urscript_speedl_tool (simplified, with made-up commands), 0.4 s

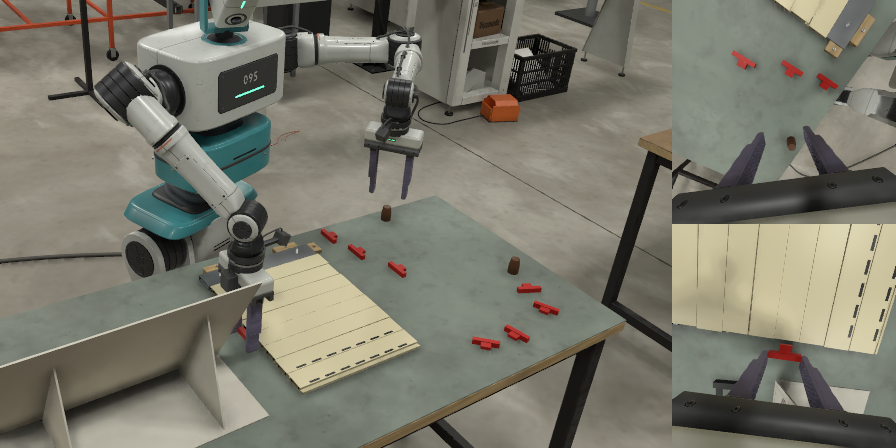R -102 971 1207, -1 100 0, 57 1 -82, 56. L 198 878 1681, 3 99 10, -96 0 28, 68. Base. Camera 1006, 4 50 86, 100 -8 0

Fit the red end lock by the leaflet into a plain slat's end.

right: speedl(in_tool([0.001, 0.000, 0.051, -0.01, 0.00, 0.01]), a=5)
right: rq_move(156)
left: speedl(in_tool([0.000, 0.000, 0.000, 0.00, 0.00, 0.00]), a=5)
left: rq_move(121)
set_base([0.000, 0.000, 0.000])
